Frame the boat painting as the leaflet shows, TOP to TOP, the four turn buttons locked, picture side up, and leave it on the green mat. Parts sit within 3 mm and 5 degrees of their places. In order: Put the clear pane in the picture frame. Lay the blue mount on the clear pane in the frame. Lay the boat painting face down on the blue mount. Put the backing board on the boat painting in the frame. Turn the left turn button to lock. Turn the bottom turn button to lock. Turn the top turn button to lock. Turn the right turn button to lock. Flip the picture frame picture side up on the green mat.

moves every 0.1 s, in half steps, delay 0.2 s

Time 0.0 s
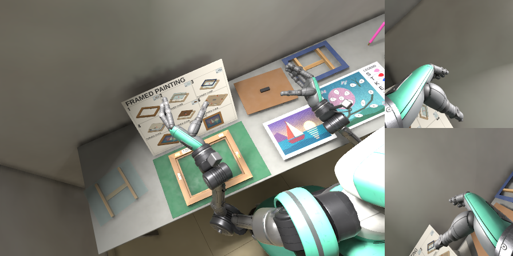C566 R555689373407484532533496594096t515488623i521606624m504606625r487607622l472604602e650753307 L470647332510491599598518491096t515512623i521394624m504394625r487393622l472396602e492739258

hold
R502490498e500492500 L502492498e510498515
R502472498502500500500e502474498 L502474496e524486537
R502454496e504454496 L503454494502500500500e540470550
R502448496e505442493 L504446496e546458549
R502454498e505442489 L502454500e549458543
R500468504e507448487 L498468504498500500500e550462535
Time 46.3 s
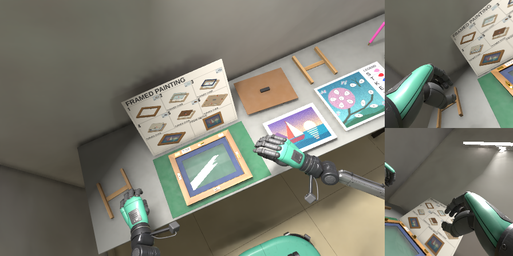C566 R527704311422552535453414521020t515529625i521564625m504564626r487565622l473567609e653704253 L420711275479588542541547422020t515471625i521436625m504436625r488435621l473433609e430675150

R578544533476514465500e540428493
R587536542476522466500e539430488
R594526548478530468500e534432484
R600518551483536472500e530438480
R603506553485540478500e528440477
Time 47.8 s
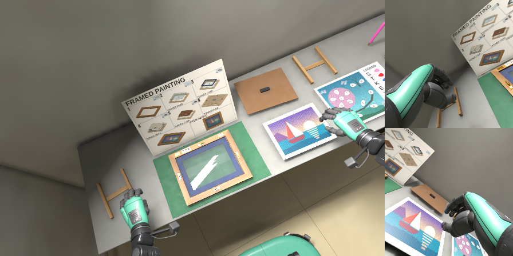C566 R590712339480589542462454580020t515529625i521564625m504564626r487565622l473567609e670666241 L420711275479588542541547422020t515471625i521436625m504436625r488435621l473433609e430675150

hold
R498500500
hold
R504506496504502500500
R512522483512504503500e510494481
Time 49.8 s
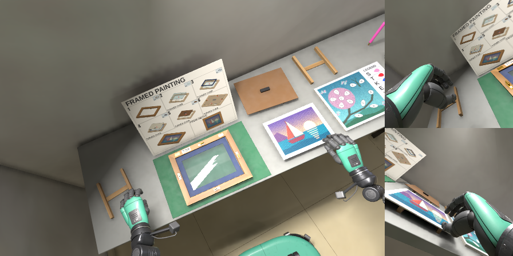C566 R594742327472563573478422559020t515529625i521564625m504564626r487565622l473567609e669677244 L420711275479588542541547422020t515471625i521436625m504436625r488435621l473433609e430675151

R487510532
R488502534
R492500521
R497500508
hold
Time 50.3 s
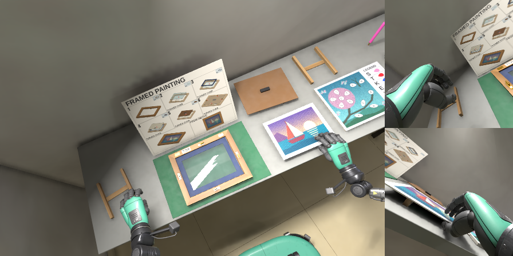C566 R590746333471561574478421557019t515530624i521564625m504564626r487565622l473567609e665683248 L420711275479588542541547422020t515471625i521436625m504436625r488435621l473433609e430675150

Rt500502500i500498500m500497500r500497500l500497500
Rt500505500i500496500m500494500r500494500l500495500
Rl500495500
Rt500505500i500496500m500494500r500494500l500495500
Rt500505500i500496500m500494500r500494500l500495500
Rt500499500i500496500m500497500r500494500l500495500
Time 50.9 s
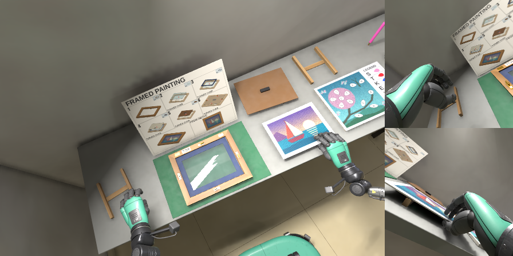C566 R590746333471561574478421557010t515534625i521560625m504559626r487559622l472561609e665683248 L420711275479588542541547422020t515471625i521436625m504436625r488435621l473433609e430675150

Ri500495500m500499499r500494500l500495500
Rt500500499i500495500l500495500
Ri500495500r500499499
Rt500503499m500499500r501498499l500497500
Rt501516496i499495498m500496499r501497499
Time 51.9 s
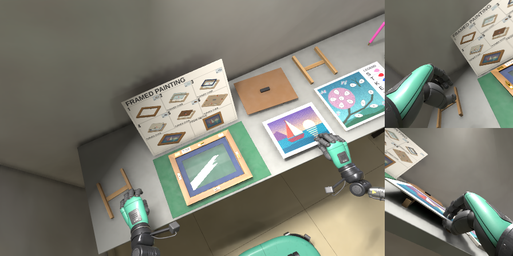C566 R590745333471560574478420556004t516535624i525554625m505556625r488552622l472552609e665683248 L420711275479588542541547422020t515471625i521436625m504436625r488435621l473433609e430675151

hold
R500500500498500498500
R500478500507498495500
R498452502517496492500
R497436508521494492500
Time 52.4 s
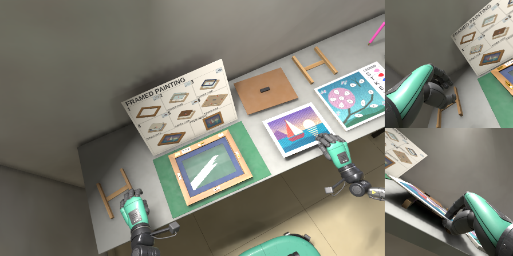C566 R590743333472558576477418553002t515537624i517553624m504555625r488550621l472551609e665683248 L420711275479588542541547422020t515471625i521436625m504436625r488435621l473433609e430675150

R495432513523490493500t503527487i503482492
R492432521524486497500
R491432523522484500500t502525488i502480491
R494422519510490503500
R497406510497498506500t500523489
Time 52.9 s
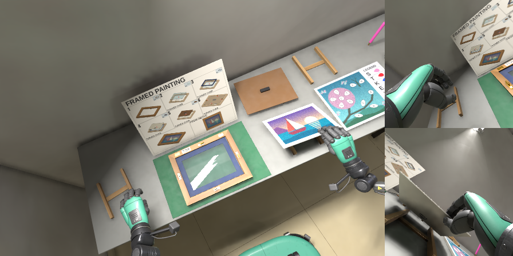C566 R588726337466543584469411533000t516541622i519554625m505552624r488549621l472551609e667679247 L420711275479588542541547422020t515471625i521436625m504436625r488435621l473433609e430675150

R496390498483508510500
R487388491473512509500i498481491r500495498
R463404492470506499500
R437424497473498489500
R416442502476490481500i500479490
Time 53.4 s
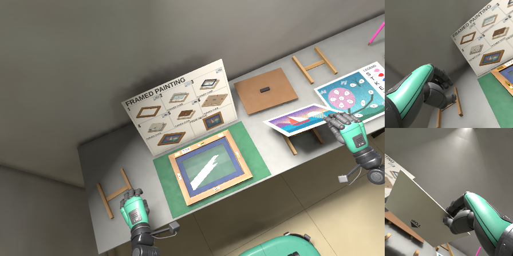C566 R585701337468553578474416547000t517542622i519554625m505552624r487549621l472551609e671669240 L420711275479588542541547422020t515471625i521436625m504436625r488435621l473433609e430675151

R402454505477484476500
R394460508479482474500t499522490i500478489r501496498
R388460511479480472500e436534592
R386460509479480470500
R386460509478478468500t498522490i498480490
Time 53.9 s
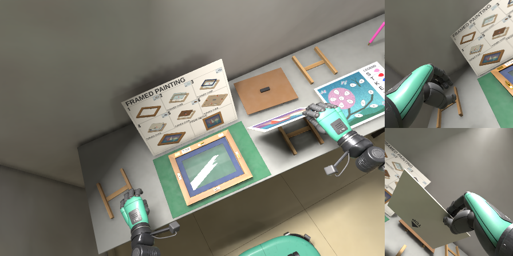C566 R561690338472574561453434558000t517541622i521554625m505552624r487548621l472551609e661676255 L420711275479588542541547422020t515471625i521436625m504436625r488435621l473433609e430675151

R390464504484472462500
R396464502491462455500
R417470495502450447500
R447478490516440444500
R472486487526432443500
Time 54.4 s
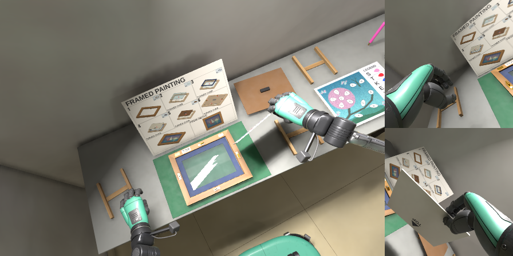C566 R534681339487588546418464545000t517541623i522554625m505552624r487549621l472551609e636673277 L420711275479588542541547422020t515471625i521436625m504436625r488435621l473433609e430675150

R488492485530428442500
R494494483532428442500
R496494482532428442500t497522490r501495498e467472510
R496494484532428442500e467470508
R496496484532426442500e463472508
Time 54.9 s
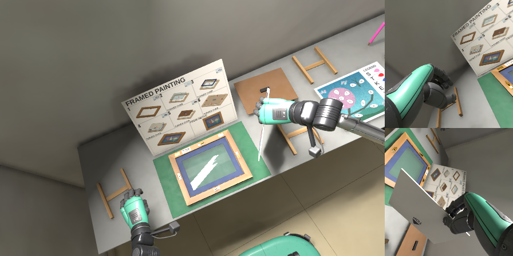C566 R530679336497578563402510484000t517541623i522554625m505552624r487549621l472551609e626666280 L420711275479588542541547422020t515471625i521436625m504436625r488435621l473433609e430675150

R496502484530426442500e459476509
R494508485528426443500e460476507
R492514487525426441500
R492522485523424441500t496523489
R490530481520426441500
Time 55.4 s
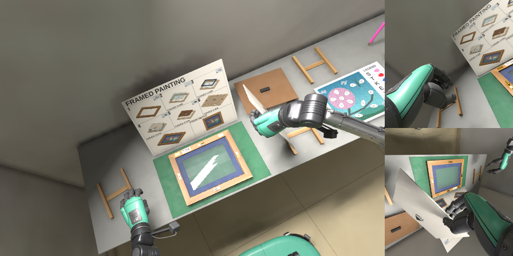C566 R528679332487563577448561441000t517540623i522553625m505551624r487548621l472551609e617660282 L420711275479588542541547422020t515471625i521436625m504436625r488435621l473433609e430675150

R487534477520428441500
R477538458518438448500
R462540432518452460500
R451538409515470476500e464494500
R449536401513486488500e460492499
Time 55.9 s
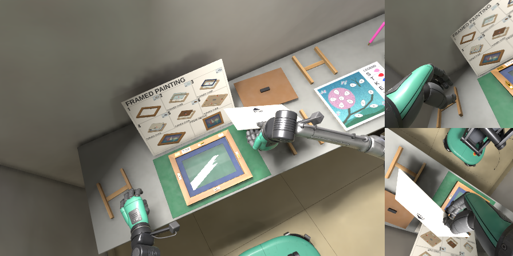C566 R522689323471560575518580443000t517540623i522553625m505551624r487548621l472551609e606658283 L420711275479588542541547422020t515471625i521436625m504436625r488435621l473433609e430675151

R448532399509494495500t495523490m500495497
R448532399508496497500
R449532401508498499500
R449532401510498499500
R449532401510496497500
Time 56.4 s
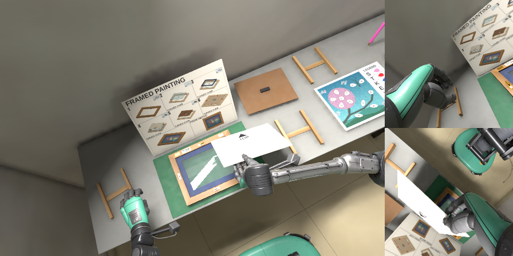C566 R509697298469554578527584453000t516540624i522553625m504551624r487548621l472551609e594658282 L420711275479588542541547422020t515471625i521436625m504436625r488435621l473433609e430675151

R448532399510496497500
R448532399510496499500e416498473
R448532399510496499500
R449530401510496499500
R449530401510496497500
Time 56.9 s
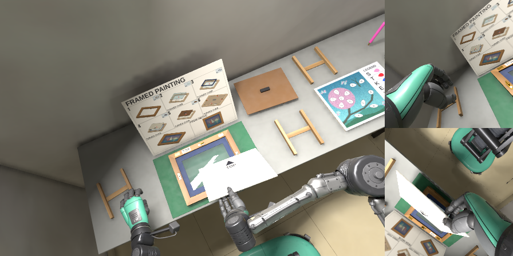C566 R495705273468548582530587461000t516540624i522553625m504551624r487548621l472551609e574658277 L420711275479588542541547422020t515471625i521436625m504436625r488435621l473433609e430675151

R461524426
R482512462504498500500t494524488m500496498r501495497
hold
hold
hold
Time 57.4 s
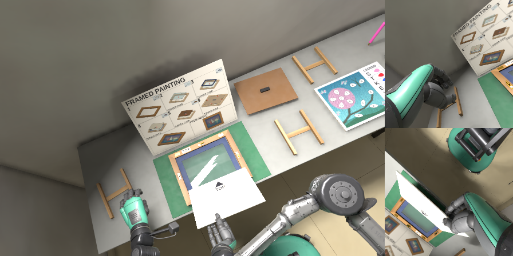C566 R487710257467544584532589466000t516539624i522553625m504551624r487547620l472551609e560660269 L420711275479588542541547422020t515471625i521436625m504436625r488435621l473433609e430675150

hold
hold
Ri497480490 B505500500
B513499500
B522498500
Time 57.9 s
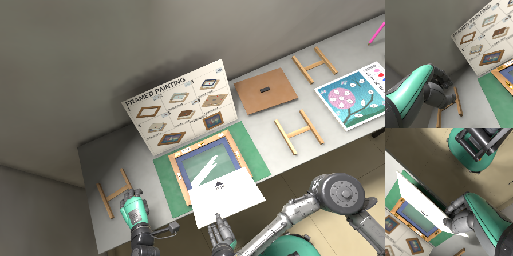C566 R487710258467544584532589466000t516539623i522553625m504551624r487547620l472551609e560660270 L420711275479588542541547422020t515471625i521436625m504436625r488435621l473433609e430675151

B528498500
B534498500
B537497500
B538497500
B537497500
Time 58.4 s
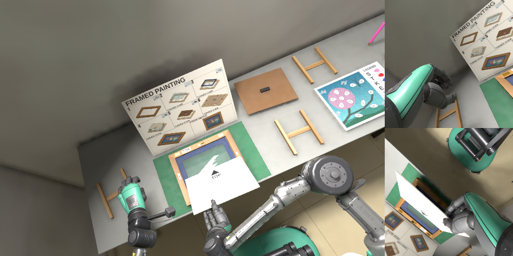C566 R483710272467544583532589466000t516539623i522552625m504551624r487547620l472551609e556660284 L415711289479588542541547422020t515471625i521436625m504436625r488435621l473433609e426675165

B534498500
B529498500
B521499500
B513499500
hold
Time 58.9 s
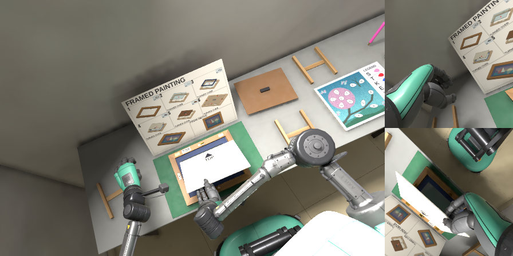C566 R477711288467544583532588466000t516539623i522552625m504551624r487547620l472551609e551660299 L410712305479588542541547421020t515471625i521436625m504436625r488435621l473433609e421675180

hold
hold
hold
hold
Rt493524489i497480489m500497499
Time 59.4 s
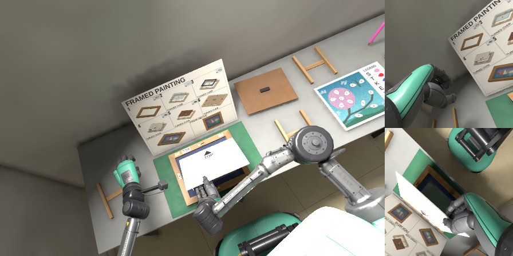C566 R477710288467544583532589466000t516539623i522552625m504551624r487547620l472551609e551660300 L410711306479588542541547422020t515471625i521436625m504436625r488435621l473433609e420675181

hold
hold
R494516503499498508500
R487534508498498516500
R485542510496498517500e512538513
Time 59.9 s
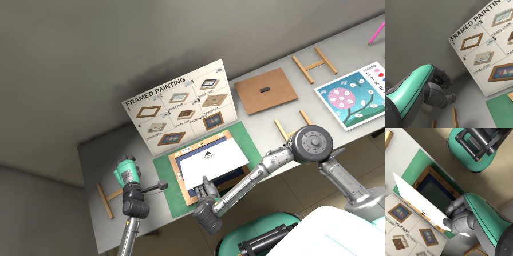C566 R477711289466544583530589466000t515538624i522551624m504551624r487547621l472551609e551660301 L410711306479588542541547422020t515471625i521436625m504436625r488435621l473433609e420675181

R487538508497498512500e509550511
R493532505499498508500e507548507
R498528504e507536505
R507516505e511526507
R513508509e513520509
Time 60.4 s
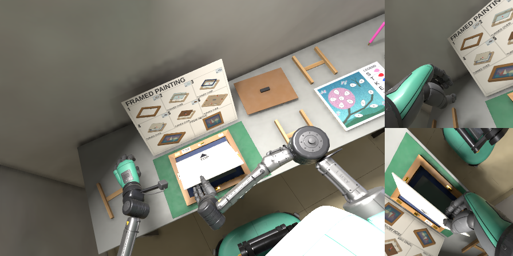C566 R474720291461541582522591465000t515538624i522551624m504551624r487547620l472551609e553671303 L410711306479588542541547422020t515471625i521436625m504436625r488435621l473433609e420675181

R509506507502500496500e504512502
R500512504505500491500
R492516499507500489500
R488518499505500489500t495526488r502494497e478520484
R483512508503500494500e485528488
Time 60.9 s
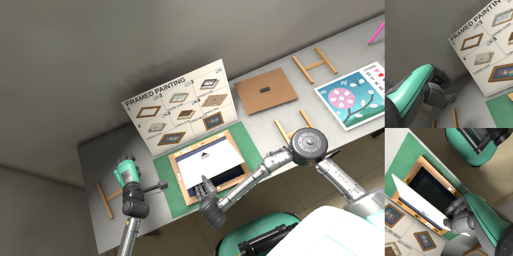C566 R475724292462541583526591467000t514538624i522551624m504551624r487547620l472551609e553674302 L410711306479588542541547422020t515471625i521436625m504436625r488435621l473433609e420675181

R483508514t497519492i498486493m500498499r501496498e491522491
R491506505494502499500t498507498i499495498m500499500r500499499
R499510490483502496500t500499500i500501500m500501500r499501500
R503516488477504495500t500498500m500502500r500502500l500502500
R503518492477504495500t499500500i500499500m500500499r499500500l500501500
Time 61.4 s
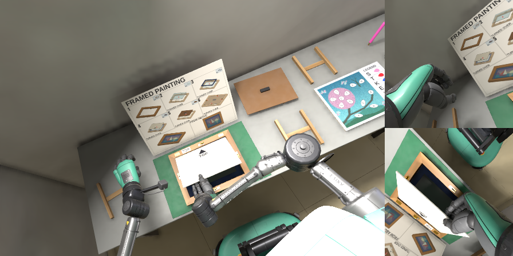C566 R472727293465546582530588463000t515537624i521553625m504551624r487548620l472551609e550679300 L410711306479588542541547422020t515471625i521436625m504436625r488435621l473433609e420675181

R502518496477504495500t499500500i500500499m500501500r500501500l500501500
R502516498475504495500t499498499i500502499m500503500r500503500l500503500
R500516500475504495500t500492499i500511500m500511501r500513500l500509500
R500518502477504495500t500496500i500506501m500505501r500509500l500508500
R498518502477504495500t501493500i500509501m500509501r501513500l500510500e502504502
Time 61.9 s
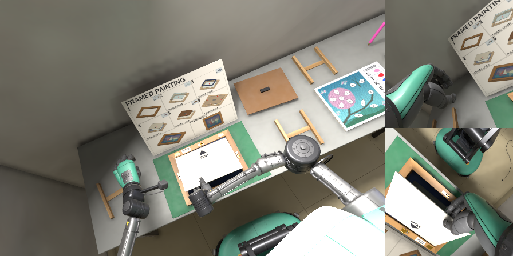C566 R473732291470564571532577444006t514534624i522556624m504555624r487553621l472555609e552683300 L410711306479588542541547422020t515471625i521436625m504436625r488435621l473433609e420675181

R498518504475504495500t501497501i500504501r501507501l500504500e500492504
R499516506475504495500t501493500i499509500m500510500r501510501l500509500e500496502
R499514506477504495500t500499500i499502500m500503500r500503501
R499514506477504495500t500495500i500506500m500507500r500506500l501510500
R499510506477504495500t500499500i500502500m500502500r500502500l501507499e498504498
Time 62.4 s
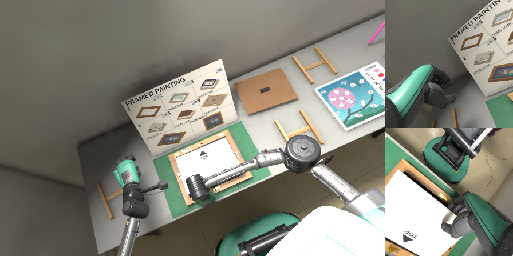C566 R473737292476579557533562429026t515526624i521567625m504567625r488568622l472569609e552684301 L410711306479588542541547422020t515471625i521436625m504436625r488435621l473433609e420675181

R500504502t500493500i500508500m500508500r500507500l501511499e500496500
R502498498t500498500i500502500m500502500r500502500l500502500
R503494494500500500500t500493500i500507500m500507500r500507500l500504500
R505494491t500497500i500503500m500502500r500502500l500498500
R503496492t500492500i500507500m500507500r500507500l500504500
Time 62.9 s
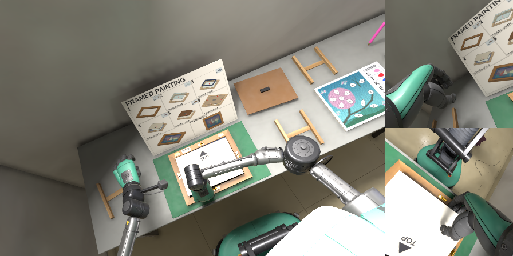C566 R473738292479585549533553422037t515521624i521573625m504573625r488574622l473578609e552684300 L410711306479588542541547422020t515471625i521436625m504436625r488435621l473433609e420675181

R503496494t500497500i500501500m500502500r500502500l500501500
R503496494t500493500i500506500m500507500r500507500l500506500
R503496494t500498500i500501500m500502500r500502500l500502500
R503496494t500493500i500507500m500507500r500507500l500504500
R503496494i500505500r500504500
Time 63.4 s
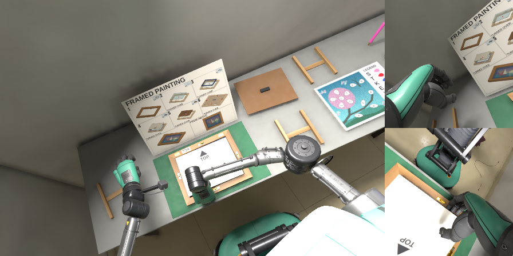C566 R474738290479585549533553422053t515513624i521581625m504581625r487582622l473584609e552684301 L410711306479588542541547422020t515471625i521436625m504436625r488435621l473433609e420675181

Ri500504500
Rl500501500
hold
Rl500501500
Rl500501500
R498502504l500501500
R497506508l500501500
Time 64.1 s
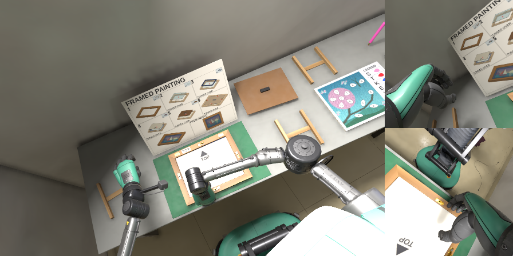C566 R474737289479585549533553422062t515508624i521585625m504586625r487585622l473587609e552684301 L410711306479588542541547422020t515471625i521436625m504436625r488435621l473433609e420675181

R495506511
R495502513
R494500515
R494500515
hold
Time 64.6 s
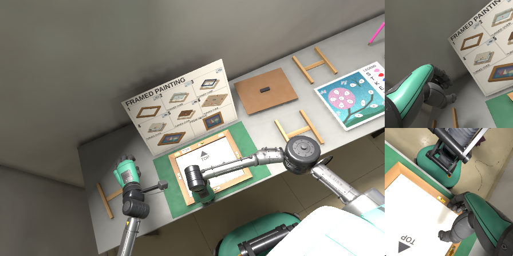C566 R473738292479585549533553422062t515508624i521585625m504586625r487585622l473588609e552684300 L410711306479588542541547422020t515471625i521436625m504436625r488435621l473433609e420675181

hold
R500498500
hold
R500492500500504502500
R503454494509524507500e508466513
R509416493516546514500e517438522
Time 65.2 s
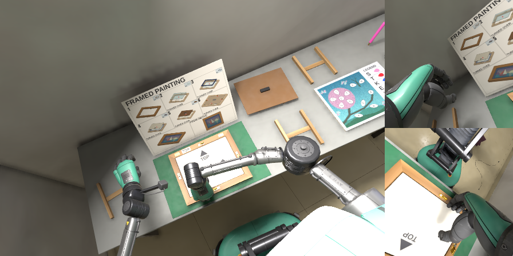C566 R472738293479585549533553422062t515508624i521585625m504586625r487585622l473588609e552684300 L410711306479588542541547422020t515471625i521436625m504436625r488435621l473433609e420675181

R524410517517564522500e540440534
R542428552513572527500
R553454578507572529500
R557470592503570530500
R557478596501568530500
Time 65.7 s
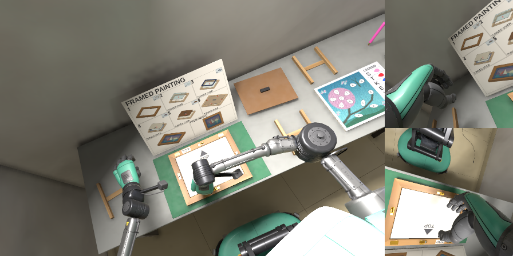C566 R480719302495575565480563425062t515508624i521585625m504586625r487585622l473588609e564673309 L410711306479588542541547422020t515471625i521436625m504436625r488435621l473433609e420675181

R557478596503566530500e591514524
R559478594503566530500
R559478596503566530500
R559478598503566528500
R561478596503564530500t500501500r500499500l500499500
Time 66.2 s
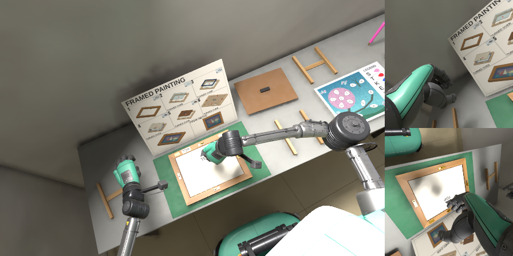C566 R496714326514575564427551456062t515508624i521585625m504586625r487585622l473588609e587676315 L410711306479588542541547422020t515471625i521436625m504436625r488435621l473433609e420675181

R567480591502564532500t500506500i500498500m500499500
R576482584500564536500t500503500m500498500r500498500l500497500
R587488575500562538500t500504500m500499500r500497500
R596492566501558542500t501511500i500494500m501496500r500494500l500495500e608512474
R605496555501554544500t500504500i500495500m500495500r500496500e617512463
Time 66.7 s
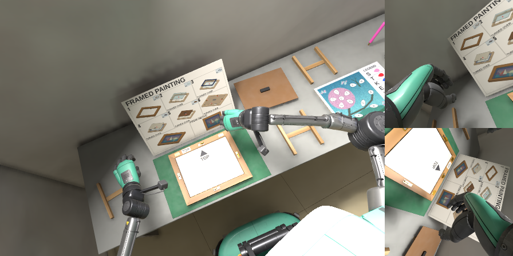C566 R515709349524581553403525506057t515512624i521584625m504584625r487584622l473585609e608679313 L410711306479588542541547422020t515471625i521436625m504436625r488435621l473433609e420675181

R610498546499552546500t500504500i500495500r500495500l499495500e619510450
R611504542499552548500t500501500i500495500m500495500r500495500l499495500
R611502542499552548500t500503500i500495500m500495500r500495500l500494500
R613504539499550546500i500495500m500495500r500495500l500495500
R613504539499550546500t500503500i500495500m500495500r500495500l500494500
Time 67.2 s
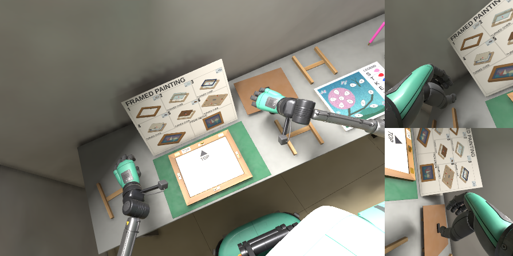C566 R542709361511589544415485550043t515519624i521576625m504578625r487576622l472577609e637681300 L410711306479588542541547422020t515471625i521436625m504436625r488435621l473433609e420675181

R611504540499550546500t500503500i500495500m500495500r500494500l500495500
R611504542499552548500t500506500i500495500m500493500r500494500l500495500
R611504540499552548500t500504500i500495500m500495500r500494500l500495500
R605504536499548544500t500504500i500495500m500495500
R569504522499530528500t500504500i500496500m500496500
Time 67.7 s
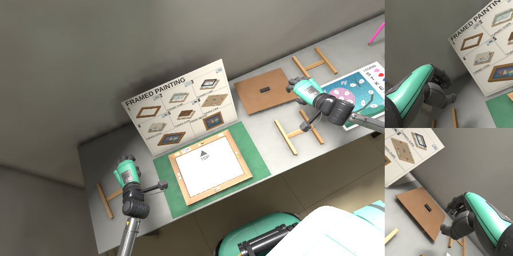C566 R570710371492590543457457580029t515524624i521568625m504569625r487567622l472569609e655675282 L410711306479588542541547422020t515471625i521436625m504436625r488435621l473433609e420675181

R527502509t500504500
R502500502500502502500t500505499i500497499m500499500
Rt500510497i500494498m500497499
Rt500501500i500499500m500499500
Rt500501500
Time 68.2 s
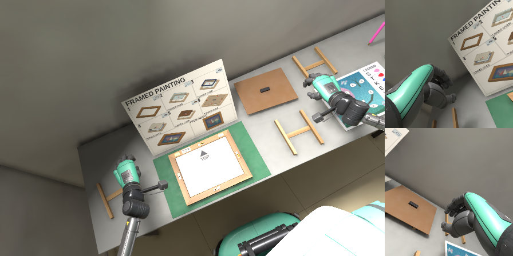C566 R579711374486588545474453584017t515531623i521562625m504565625r488565622l472567609e658672277 L410711306479588542541547422020t515471625i521436625m504436625r488435621l473433609e420675181

Rt500494502i500508502m500497498r500499499
Rt499483503i498518503m501485486r501489493l501494498
Rt500471503i496534501m502480468r502475473l505481488
Rt500462499i496535498m502486460r502476457l507471470
Rt501471497i496523497m501494465r501487457l505479459
Rt500483496i497512496m501500481r500499474l501490467
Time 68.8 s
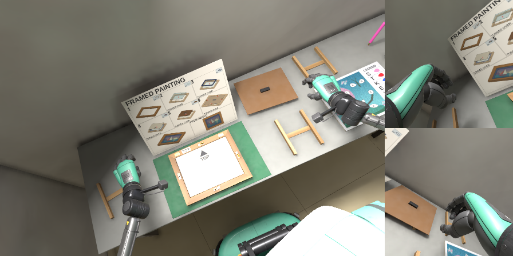C566 R579711374486588545474453584040t515511627i519588628m505546602r489546605l476554602e658672277 L410711306479588542541547422020t515471625i521436625m504436625r488435621l473433609e420675181

Rm500499492r500501487l500500480
Rm500499497
Ri500501500r500501497l501501496
Rm500500499r500500498
Rt500502501i500497501
